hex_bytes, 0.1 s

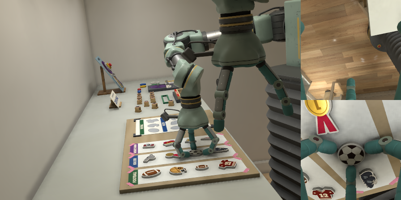R 89 419 1054, 0 100 0, 84 0 54, 46, tips 0 -31 132, 27 15 133, -26 15 133. L 150 194 678, 0 100 0, -33 0 95, 142, tips 0 82 147, 71 -41 147, -71 -41 147. Base. Camera 1251, -3 22 98, 99 11 0

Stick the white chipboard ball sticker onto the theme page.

800800800800800800B7E8008348017CA7E67FF8357DC7F7800800800800800800000800800800800800800800800800800800800
